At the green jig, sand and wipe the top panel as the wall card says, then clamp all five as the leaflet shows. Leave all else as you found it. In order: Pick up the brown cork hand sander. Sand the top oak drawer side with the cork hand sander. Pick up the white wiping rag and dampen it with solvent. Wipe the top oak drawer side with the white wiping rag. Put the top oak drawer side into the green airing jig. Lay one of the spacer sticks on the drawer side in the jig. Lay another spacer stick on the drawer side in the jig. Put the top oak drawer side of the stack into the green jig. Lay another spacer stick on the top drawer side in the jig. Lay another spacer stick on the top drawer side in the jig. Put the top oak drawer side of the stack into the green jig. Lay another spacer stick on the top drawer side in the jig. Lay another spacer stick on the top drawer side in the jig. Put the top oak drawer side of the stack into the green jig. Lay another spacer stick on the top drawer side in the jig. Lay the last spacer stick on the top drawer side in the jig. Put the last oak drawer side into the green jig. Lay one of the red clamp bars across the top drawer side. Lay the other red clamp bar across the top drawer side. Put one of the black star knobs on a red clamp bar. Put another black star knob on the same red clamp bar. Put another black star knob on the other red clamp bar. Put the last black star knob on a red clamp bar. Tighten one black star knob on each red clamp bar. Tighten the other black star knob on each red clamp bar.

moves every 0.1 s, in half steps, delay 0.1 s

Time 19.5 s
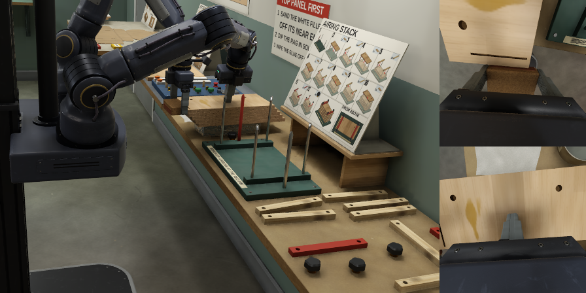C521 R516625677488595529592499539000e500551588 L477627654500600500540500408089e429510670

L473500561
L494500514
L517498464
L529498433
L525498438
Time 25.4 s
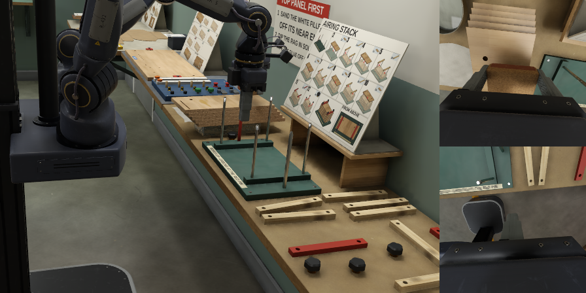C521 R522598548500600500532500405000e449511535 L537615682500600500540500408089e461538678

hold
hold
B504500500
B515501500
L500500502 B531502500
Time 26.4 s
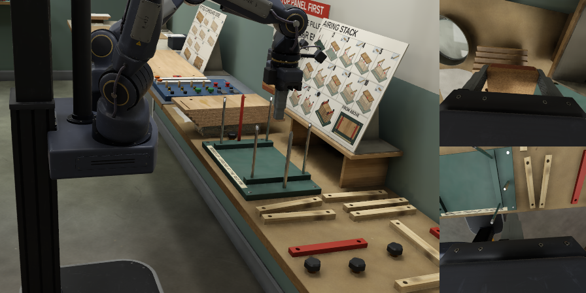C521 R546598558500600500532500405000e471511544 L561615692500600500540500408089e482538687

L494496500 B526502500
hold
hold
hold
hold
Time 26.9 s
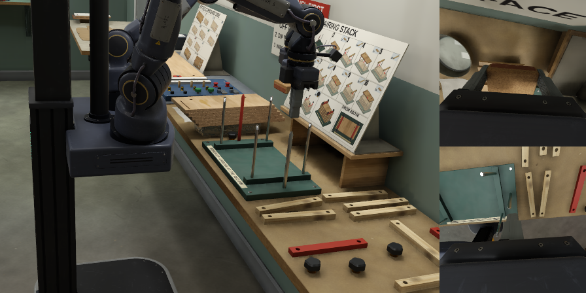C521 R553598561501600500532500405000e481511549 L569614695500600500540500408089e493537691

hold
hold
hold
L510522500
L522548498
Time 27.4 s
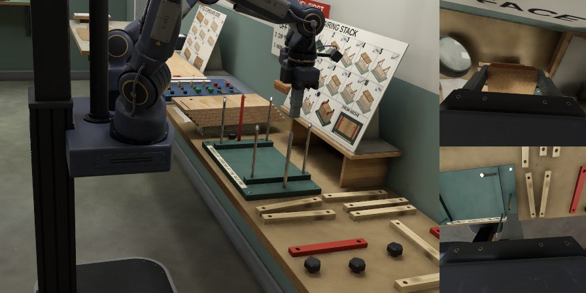C521 R554598562500600500532500405000e481511549 L570615695500600500540500408089e493538691

L526570497
L524574498
L512578500
L504578500
L498574500
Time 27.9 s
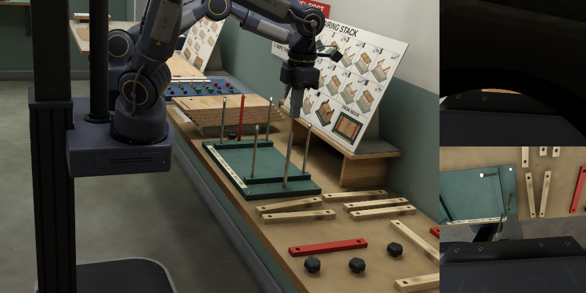C521 R554598562500600500532500405000e481511549 L575634695500600500540500408089e500550690

L498570502
L498560502
L498542500500506500500
L496522498500522500500
L494508496500536498500
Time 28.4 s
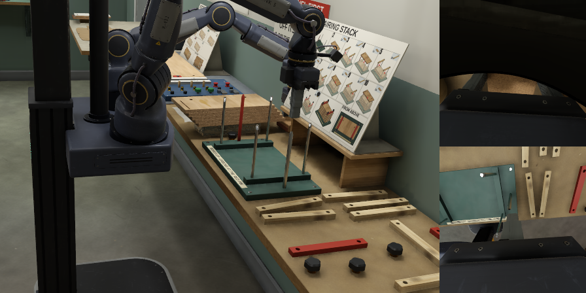C521 R554598562500600500532500405000e481511549 L575650694500600500533500406089e504558691

L494500494500546498500
L494498492500552500500
L496498492500552500500
L496500494500550500500
L496502496500536500500
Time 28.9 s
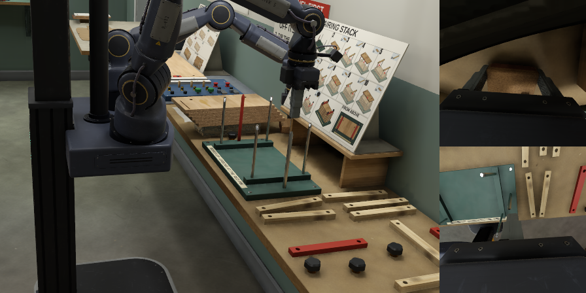C521 R554598561500600500532500405000e481511549 L575650693500600500494500400089e503557692

L496504498500524500520
hold
L496502500
L496502500500500500500
hold
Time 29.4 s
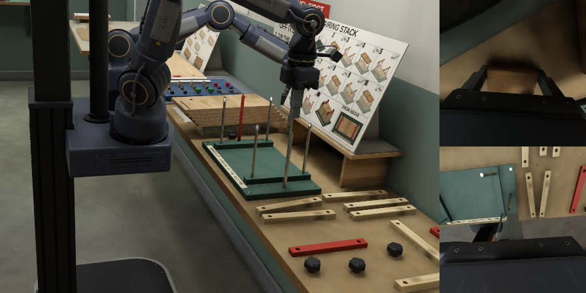C521 R554598561500600500532500405000e481511549 L574651692500600500479500402107e503558693

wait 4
L498498502
hold
hold
L498472502
L498444502
L500420500
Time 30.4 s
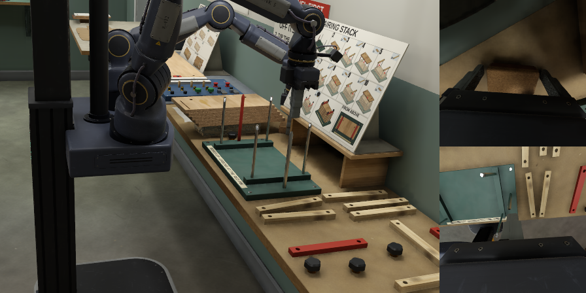C521 R554598562500600500532500405000e481511549 L574650692500600500479500402109e503557693

L494416502
L476416518500494500500
L451420533500488500500
L429422549500482500500
L417426554500480500500
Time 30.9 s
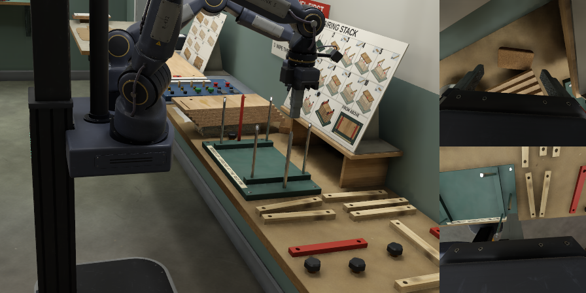C521 R554598561500600500532500405000e481511549 L570629695501600500483500401109e495543695

L407432558500480502500
L399442556500478502460
L393458552500478502460
L385472546500478500460
L377488542500478500500
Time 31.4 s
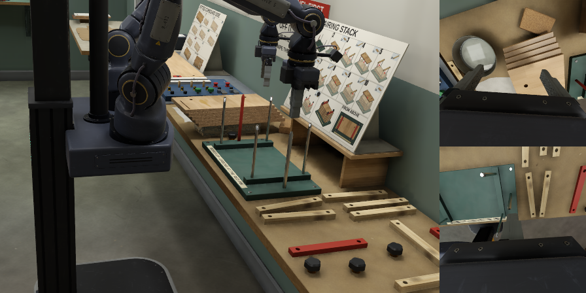C521 R554598562500600500532500405000e481511549 L543612710501600500503500400109e469520703

L377502534500478502460
L375514529500478502462
L375518527498478502500
L381518526498480500500
L389518524500482500500
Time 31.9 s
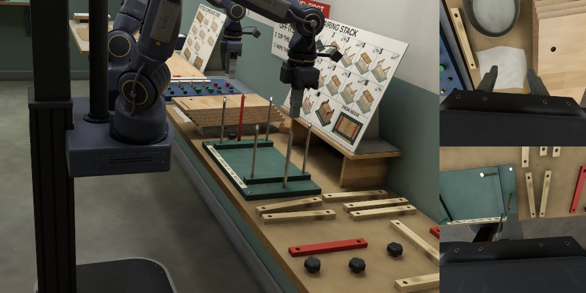C521 R554598562500600500532500405000e481511549 L515614718501600500521500402054e450512706

L414514516500486502500
L442510511500490502500
L468504505
L488500504
hold
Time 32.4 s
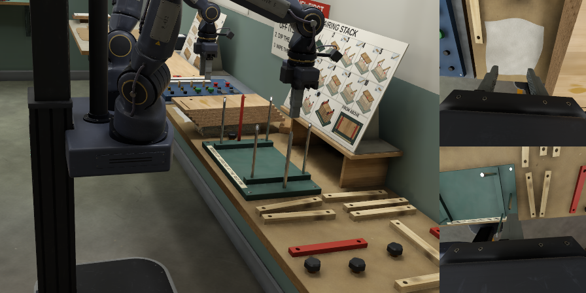C521 R554598562500600500532500405000e482511549 L495617722500600500532500405055e436509706

hold
L498526500
L498556500
L500588500
L502600498
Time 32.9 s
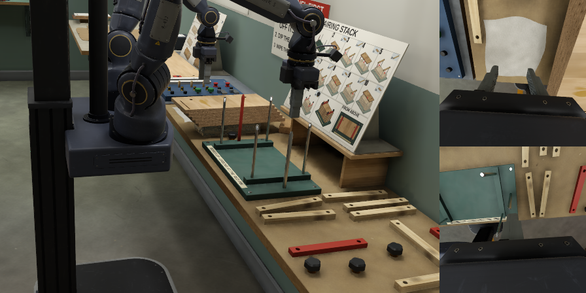C521 R554598562500600500532500405000e482511549 L495623722500600500532500405055e441510707

L500598498
L498580498
L496566500
L498552500
L500538500
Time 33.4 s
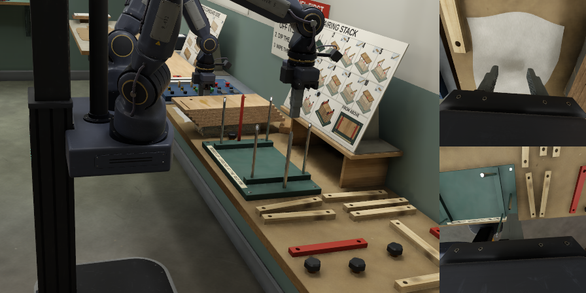C521 R554598562500600500532500405000e481511549 L495647722500600500532500405055e461520713

L500528500
L498514500
hold
hold
L498502500500498500490
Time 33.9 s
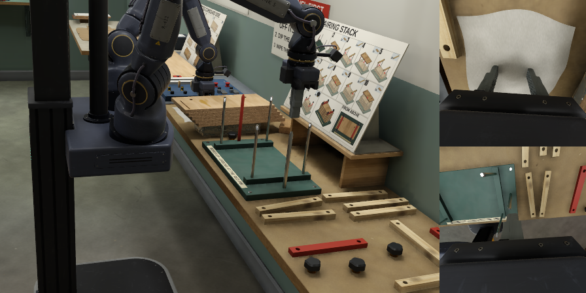C521 R554598562500600500532500405000e481511549 L496652722500600500532500405055e464522713

L498502500500498500490
L498502500500500500490
hold
L498502500500500500490
L498502500500500500490
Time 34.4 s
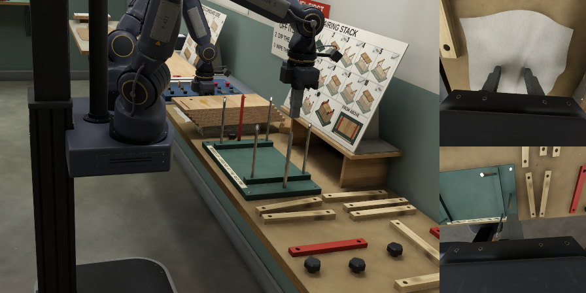C521 R554598562500600500532500405000e482511549 L496652722500600500533500405037e464522713

L498502500500500500490
L496502500500500500490
L496502500500500500490
L498502500500500500490
L498502500500500500491
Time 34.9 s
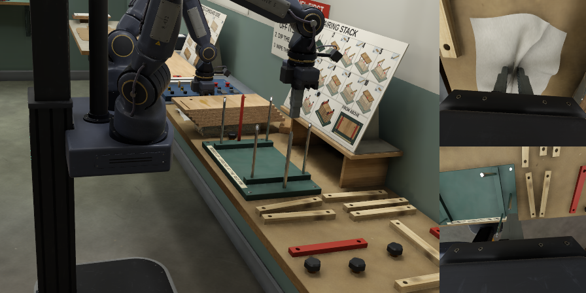C521 R554598562500600500532500405000e482511549 L496652722500600500533500405016e464522713

L498502500500500500492
hold
L498502500500500500495
hold
hold
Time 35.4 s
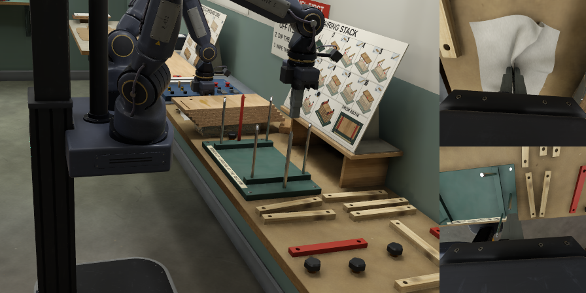C521 R554598562500600500532500405000e482511549 L496652722500600500533500406002e464522713

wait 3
L498476500
L498448500
L498422500
L496412500
L498406500
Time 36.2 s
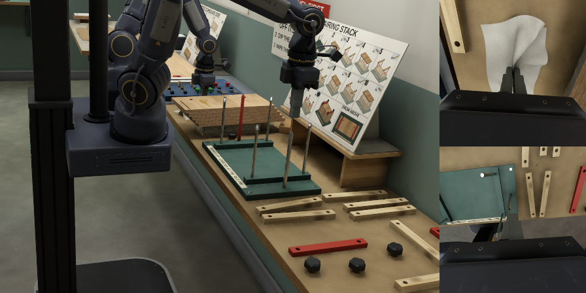C521 R554598562500600500532500405000e481511549 L495643722500600500533500406002e456517711

L502410500
L520416506
L544424515
L577436526
L601452532
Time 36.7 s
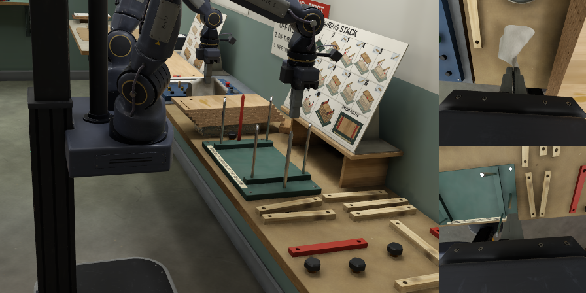C521 R554598562500600500532500405000e482511549 L500620723500600500533500406002e442510707

L615470536
L617482538
L613496538
L603504534
L581506526
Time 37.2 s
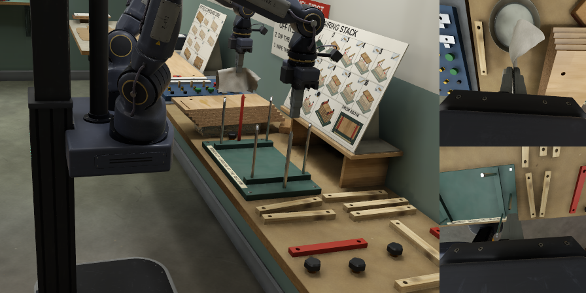C521 R554598562500600500532500405000e481511549 L532613734499600500533500405002e467522710

L558506519
L530504511
hold
L498498500
hold
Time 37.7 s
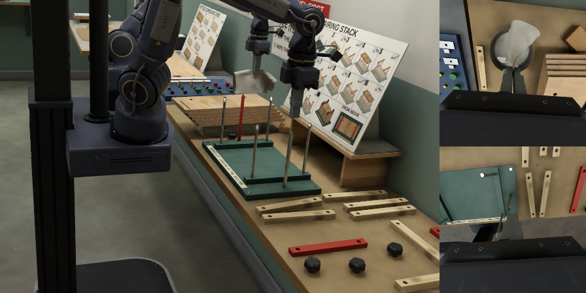C521 R554598562500600500532500405000e481511549 L543614737500600500533500405002e474527711

hold
hold
hold
hold
hold
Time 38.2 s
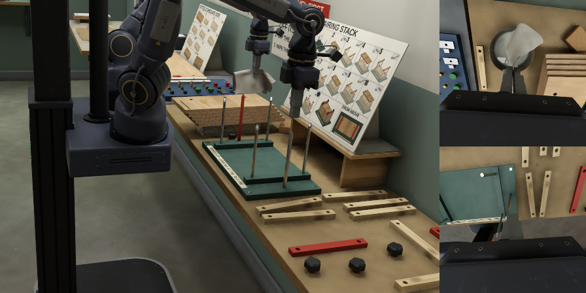C521 R554598562500600500532500405000e481511549 L542614737500600500533500405002e474527711

hold
hold
hold
hold
L500522502
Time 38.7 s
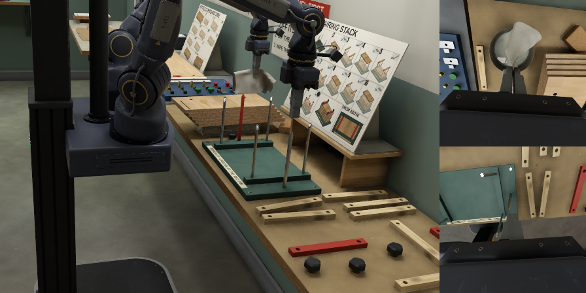C521 R554598562500600500532500405000e481511549 L542614737500600500533500406002e474527711

L502548506
L500566506
L500570504
L500568502
L498564500
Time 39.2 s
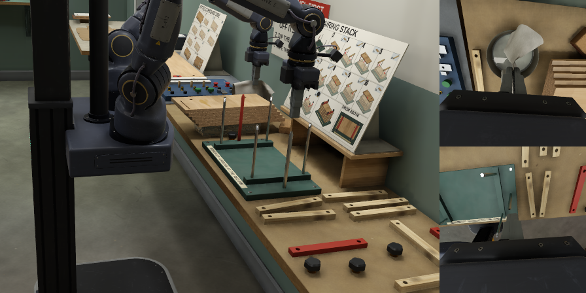C521 R554598562500600500532500405000e481511549 L543628738500600500533500405002e479533713

L498564500
L498564500
L498556500
L498546500
L498528500
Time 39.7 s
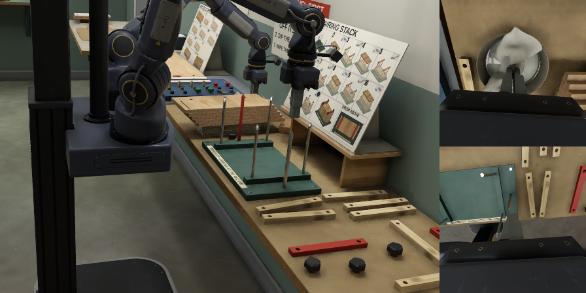C521 R554598562500600500532500405000e481511549 L543643738500600500533500406002e483539715

hold
hold
hold
hold
R489500526502488500500 L498472500
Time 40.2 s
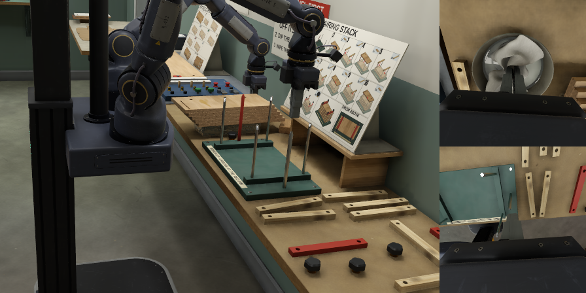C521 R554598562500600500532500405000e481511549 L543647738500600500533500406002e484541715

R481500556502474498500 L498446500
R470498585504460498500 L498426498
R462498607506450496500 L498418498
R460500619506444496500 L498416500
R457500623506442496500 L496416500
